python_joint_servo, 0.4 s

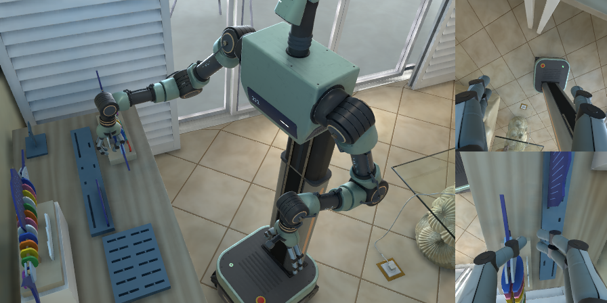R joints 14 36 80 31 -91 7, 498 -494 199, 9 -8 -99, 97 -22 10, 15, tips 0 -16 145, 12 17 146, -12 16 146. L joints -27 12 138 11 -110 99, 260 259 219, 0 0 -100, 0 -100 0, 126, tips 0 75 145, 12 -74 147, -12 -74 147. Torso joints 918. Base. Camera 833 681 1375, -43 -55 -72, -80 60 3
right.servo_j([0.246, 0.630, 1.403, 0.543, -1.582, 0.122])
right.gripper.move(0.015)
right.move_thumb(0.000, -0.016, 0.145)
right.move_index(0.012, 0.017, 0.146)
right.move_middle(-0.012, 0.016, 0.146)
left.servo_j([-0.468, 0.205, 2.404, 0.195, -1.922, 1.732])
left.gripper.move(0.126)
left.move_thumb(0.000, 0.075, 0.145)
left.move_index(0.012, -0.074, 0.147)
left.move_middle(-0.012, -0.074, 0.147)
torso.move(0.918)
base.move(0.000, 0.000, 0.000)

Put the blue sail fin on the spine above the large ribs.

right.servo_j([0.402, 0.398, 1.239, 0.317, -1.489, 0.127])
right.gripper.move(0.017)
right.move_thumb(0.000, -0.018, 0.146)
right.move_index(0.012, 0.016, 0.147)
right.move_middle(-0.012, 0.017, 0.147)
left.servo_j([-0.469, 0.207, 2.404, 0.198, -1.920, 1.734])
